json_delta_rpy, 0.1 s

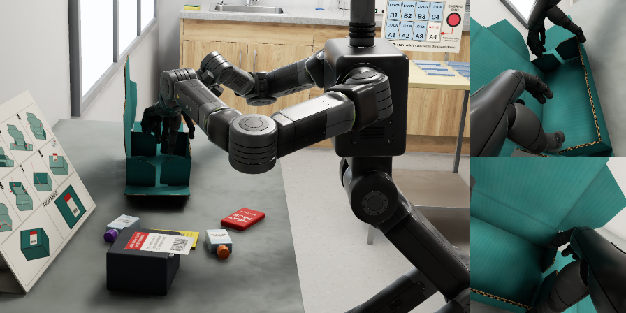R 502 -132 927, 11 19 -98, 99 0 12, 96, tips 15 -18 120, 21 99 126, 5 113 123, -13 99 122, -27 96 106. L 491 51 951, 6 -12 -99, -39 91 -13, 53, tips 15 -13 124, 24 -81 126, 7 -80 126, -10 -40 66, -22 -39 59. Base. Camera 332 1827 1490, -1 -95 -30, -100 -1 4

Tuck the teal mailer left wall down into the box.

{"right": {"position": {"x": -0.3, "y": 0.5, "z": 0.3}, "grip": 0.99}, "left": {"position": {"x": -1.7, "y": 21.6, "z": 5.1}, "rotation": {"roll": -1.1, "pitch": -0.9, "yaw": -1.7}}}
